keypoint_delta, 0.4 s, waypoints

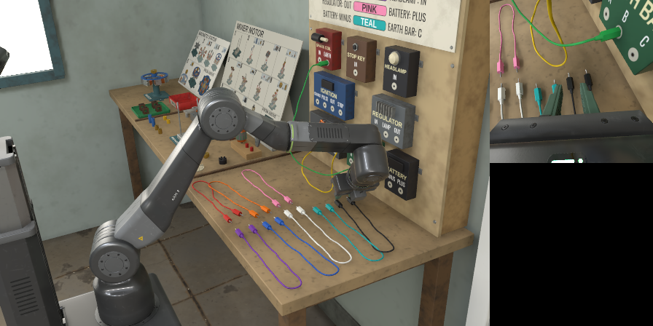R 236 685 1241, -14 71 69, 98 0 20, 29. Base. Camera 1541, -3 42 91, 100 6 0

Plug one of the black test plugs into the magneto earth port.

R499540523488500493485500501 B500500500
